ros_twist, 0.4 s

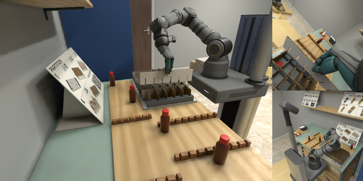R 410 136 173, 1 0 -100, 0 100 0, 0, tips 12 33 105, 16 44 105, 3 44 104. Base. Camera 662 751 402, -15 -89 -44, -98 19 -5

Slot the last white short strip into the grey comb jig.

twist: {linear: {x: -0.017, y: 0.007, z: -0.040}, angular: {x: 0.00, y: 0.00, z: 0.04}}
gripper: {position: 0.000}
thumb: {thumb_x: 0.000, thumb_y: 0.000, thumb_z: 0.000}
index: {index_x: 0.000, index_y: 0.000, index_z: 0.000}
middle: {middle_x: 0.000, middle_y: 0.000, middle_z: 0.000}
cmd_vel: {linear: {x: 0.000, y: 0.000}, angular: {z: 0.000}}
